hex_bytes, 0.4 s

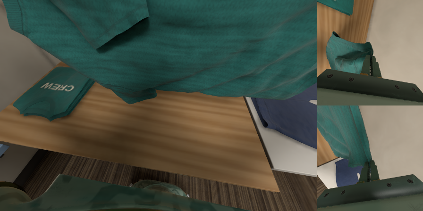R 363 -97 171, 12 62 78, 9 -79 61, 4. L -257 -93 266, 13 62 77, 10 -78 61, 4. Base. Head 9 54. Camera 447, 0 81 58, 100 0 0

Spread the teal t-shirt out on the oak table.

800800800800800800FFF800800800800800800FAF800800800800800
